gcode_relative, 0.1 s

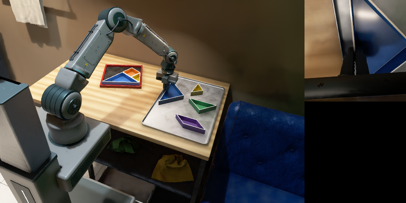R 587 -237 32, 0 -1 -100, 0 -100 1, 3. Base. Camera -472 -555 834, 73 27 -63, 38 -92 4

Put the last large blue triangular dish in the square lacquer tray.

G91 G1 X0.0 Y0.0 Z3.9 A0.0 B0.0 C0.0 S0.0
